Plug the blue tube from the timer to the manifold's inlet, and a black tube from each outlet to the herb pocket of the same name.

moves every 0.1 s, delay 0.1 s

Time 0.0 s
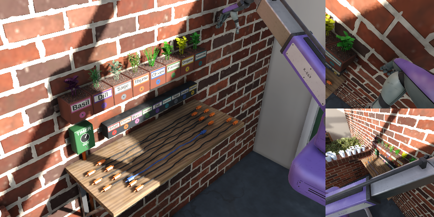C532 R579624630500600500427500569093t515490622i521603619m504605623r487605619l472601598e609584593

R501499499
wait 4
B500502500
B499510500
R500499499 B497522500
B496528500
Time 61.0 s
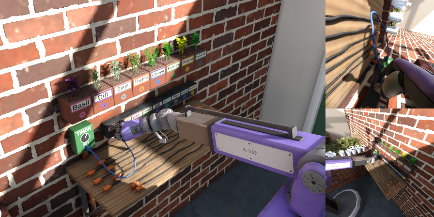C532 R454701517439547564428500431000t516542621i517565623m507533570r493529564l483531556e519667487

hold
hold
R501499503500499500500t502530483i504466487m500500501r499500500l501500502
R501500505500498500500t505538474i507457478
R501500506500495500500t505538473i507456477r499500499l500500501
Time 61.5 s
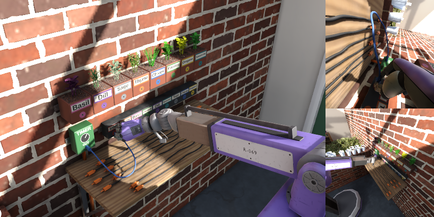C532 R454701517439547564428500431000t516542621i517565623m507533570r492529564l483531556e519667487

R499500507500493500500i507455476m500500499
R498500509500491500500
R497500510500491500500
R497500509500492500500
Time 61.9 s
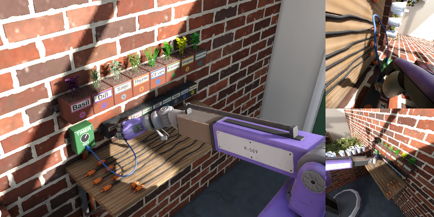C532 R454701518434547558434501425000t515544620i517566623m507533570r492529564l483531557e519667493

R496500509500494500500t506535475i508454477
R495500509
R494501510500499500500t507535475
R493501511
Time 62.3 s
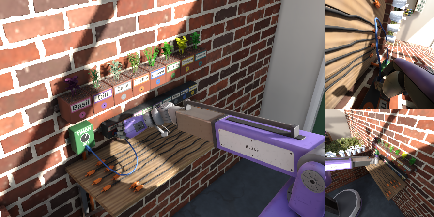C532 R454701519429547552441501419000t516545619i516567623m507533570r492529564l482531557e519667498

R492501512
hold
R493502510
hold
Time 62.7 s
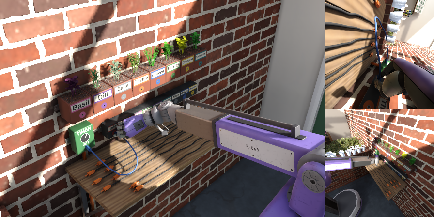C532 R454700520428548551442500418000t520548618i515569623m507533570r492529564l482531557e518667500

hold
hold
R494502509499501499500
R494501510497500497500
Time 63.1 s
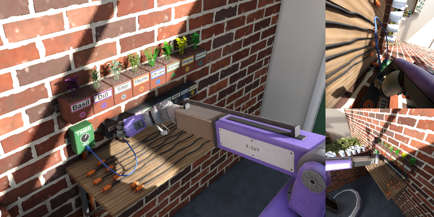C532 R454700521428548551442500418000t522549618i515570623m507533570r492529564l482531557e518667500

R494501510496499496500
R494501510497499496500
R494502509498500498500
Rt499529478
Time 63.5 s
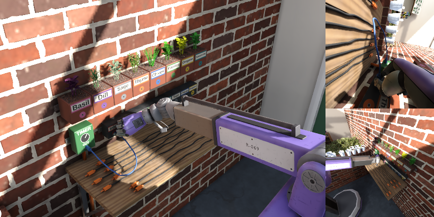C532 R453700521429553547445499417000t523550617i515571623m507533570r492529564l482531557e517665503

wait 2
R495503509
hold
R494503510
hold
R494503510
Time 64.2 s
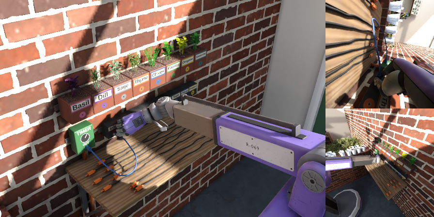C532 R453700522429554546445499416000t524552616i514572623m507533570r492529564l482531557e516665504

hold
R494503509
hold
hold
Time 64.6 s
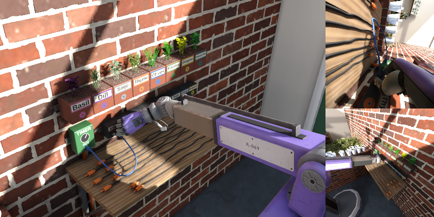C532 R453700522429554545445499416000t524553616i514573623m507533570r492529564l482531557e516665505

R497502502
R499501497t498521486i507459486r500500499
R499501497t499508496i502485498
Rt500501499i500501500r499500500
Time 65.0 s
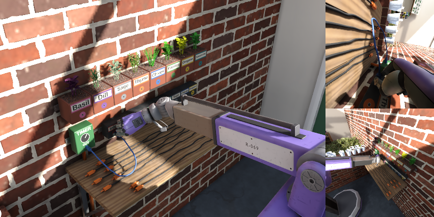C532 R453700521429553546444499417000t524551617i514571623m507533570r492529564l483531557e517665503

R500501500t500501499i500503500r499500500
Rt499501499r500500499
Rt499500499i500501500r500500499
Ri500501500
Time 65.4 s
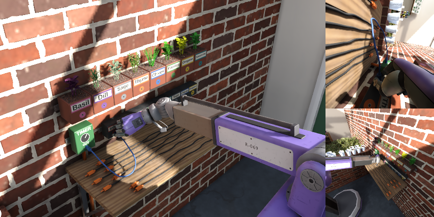C532 R453701521430554547444499417000t525550617i514575623m507533570r492529564l482531557e517665503

Ri500501500
Ri500501500
Rt500501499i500499500
R501499499500501500500
R502498497498503497500i500497500
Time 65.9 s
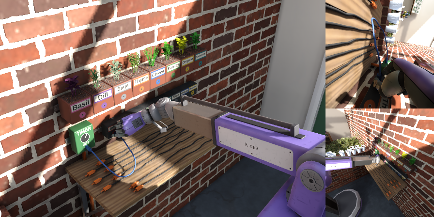C532 R453701521430554547444499417000t524549616i514576623m507533570r492529564l482531557e516665502

R503497494495506494500i500497500
R504495492493508492500i500496500
R504495491493508492500t500502499
R504495491494508493500i500496500
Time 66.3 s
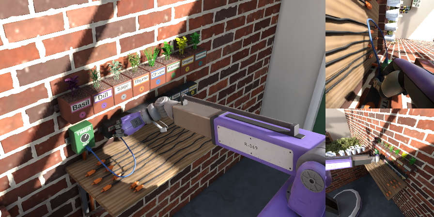C532 R454700520437560548439499421000t524548617i514574623m507533570r492529564l482531557e516662500

R505496491494508493500t500503498
R505496492494508492500t500504498
R504495492493508492500t500504498
R504496492493508492500
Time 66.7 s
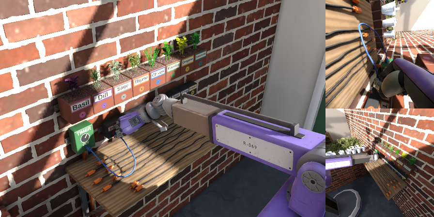C532 R455700517447569549431499427000t524548616i514571623m507533570r492529564l482531557e515657495

R504496493494507493500t500504498
R503497495496505495500t498499500i500499500m500500503r500500503l500500502
Rt495489503i500498500m500499507r500499505l500500508
Rt492482505i500496500m499502508r500501509l500500506
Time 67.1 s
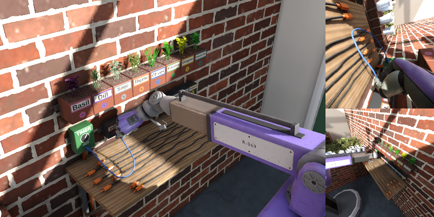C532 R457699514460578547424500435000t523549616i515570623m507533570r492529565l482531557e513653492

Rt491479505m499501506l500501507
Rt495488504m499504507r500501505l500501503
Ri500499500m500502509r499502505l500501506
R501500500m500502507l500501505
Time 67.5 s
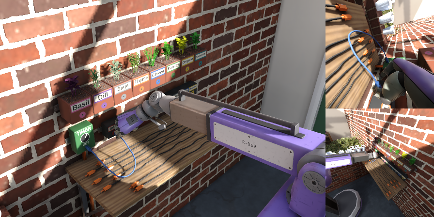C532 R457699514461579547424500436006t515530621i515566623m506534579r492530574l482532565e512653492

R501502500t501501500m500501505l500501505
R500503501r500501501l500501502
R500504501
R500503501l500500501
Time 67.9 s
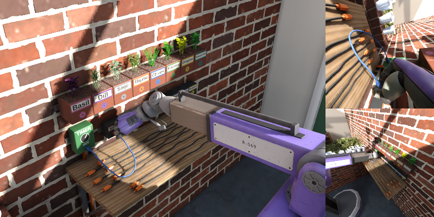C532 R457700514461579547424500435007t515529622i515566623m506536586r491531578l482532569e512653492

hold
hold
Rt500502500i500498500
Rt500506500i501495499
Ri501495499
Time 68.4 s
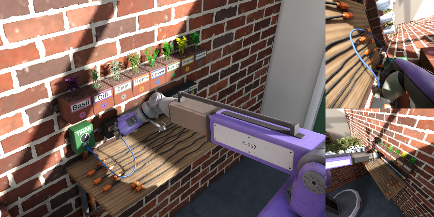C532 R457701514460579547424500435006t515530622i515566623m506536586r491532578l482532570e512654492

Rt500505500
Rt500504500i500502501
Rt500504500i499503501
Rt500505500
